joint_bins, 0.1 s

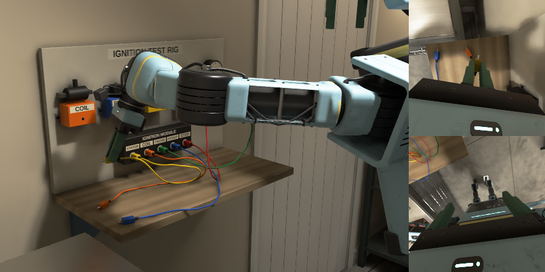R joints 150 6 -73 84 -48 111 -88, 298 20 1354, 0 0 -100, 0 -100 0, 110. L joints 124 69 -105 83 72 -91 91, 504 595 1048, 7 39 -92, 98 -20 -1, 12. Torso joints 467. Camera -470 1021 1383, 78 -56 -26, -58 -81 0

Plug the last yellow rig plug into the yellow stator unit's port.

128 128 128 128 128 128 128 255 131 129 131 136 128 126 118 1 128
